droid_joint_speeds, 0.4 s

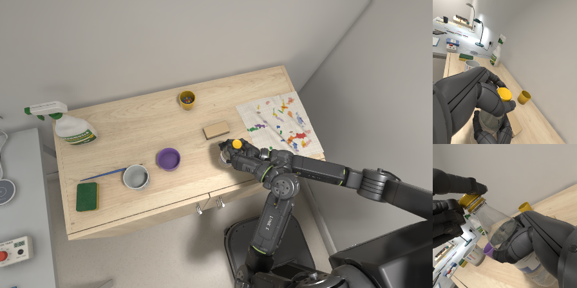R joints 28 3 -65 69 -146 -4 -102, 473 217 119, -7 99 -12, 100 7 1, 44, tips 13 14 104, 18 76 107, 4 64 106, -10 72 102, -23 80 90. L joints -4 13 -28 128 -49 -80 129, 480 193 209, 89 -13 -43, -14 -99 0, 12, tips 15 -23 103, 15 -56 105, 5 -39 52, -9 -36 47, -18 -35 43. Torso joints 808. Camera 272 404 956, 28 -19 -94, -30 -95 10

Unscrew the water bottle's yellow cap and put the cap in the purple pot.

[0.00, 0.00, 0.00, 0.00, 0.00, 0.00, 0.00, 0.65, 0.000, 0.000, 0.000, 0.000, 0.000, 0.000, 0.000, 0.000, 0.000, 0.000, 0.000, 0.000, 0.001, -0.004, 0.001, -0.12, -0.12, 0.09, 0.05, -0.06, 0.12, -0.10, 0.52, -0.006, 0.039, 0.002, -0.006, -0.067, -0.001, 0.000, 0.005, 0.018, 0.001, 0.004, 0.012, 0.001, 0.006, 0.014, 0.000]
